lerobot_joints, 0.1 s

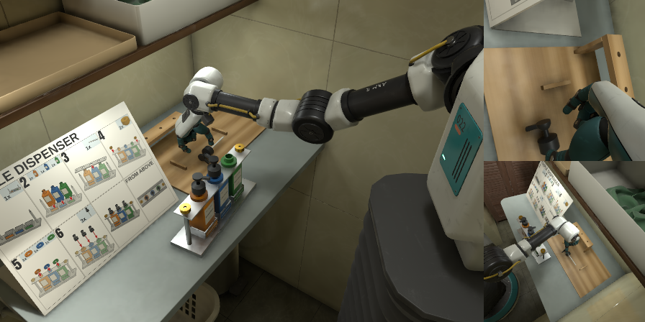R joints 42 24 49 17 -73 -31, 548 -488 59, -29 -24 -93, 93 16 -33, 37, tips 15 11 125, 15 82 126, 7 44 74, -10 40 66, -21 40 59. Torso joints 450. Base. Camera 339 487 808, 6 -77 -63, -100 -8 0
{"j1.pos": 42.1, "j2.pos": 24.3, "j3.pos": 49.0, "j4.pos": 17.4, "j5.pos": -73.1, "j6.pos": -30.7, "grip.pos": 39, "thumb_x.pos": 14.7, "thumb_y.pos": 11.0, "thumb_z.pos": 124.5, "index_x.pos": 15.0, "index_y.pos": 82.3, "index_z.pos": 125.6, "middle_x.pos": 6.6, "middle_y.pos": 43.9, "middle_z.pos": 73.7, "ring_x.pos": -9.9, "ring_y.pos": 40.4, "ring_z.pos": 65.8, "little_x.pos": -21.2, "little_y.pos": 39.5, "little_z.pos": 59.1, "t1.pos": 449.8, "forward.pos": 0.0, "left.pos": 0.0, "turn_left.pos": 0.0}

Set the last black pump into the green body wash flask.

{"j1.pos": 42.6, "j2.pos": 23.7, "j3.pos": 47.8, "j4.pos": 14.9, "j5.pos": -72.9, "j6.pos": -27.1, "grip.pos": 39, "thumb_x.pos": 14.8, "thumb_y.pos": 10.3, "thumb_z.pos": 124.5, "index_x.pos": 14.9, "index_y.pos": 83.2, "index_z.pos": 125.5, "middle_x.pos": 6.6, "middle_y.pos": 43.7, "middle_z.pos": 73.2, "ring_x.pos": -9.9, "ring_y.pos": 40.4, "ring_z.pos": 65.7, "little_x.pos": -20.8, "little_y.pos": 39.5, "little_z.pos": 58.7, "t1.pos": 449.8, "forward.pos": 0.0, "left.pos": 0.0, "turn_left.pos": 0.0}
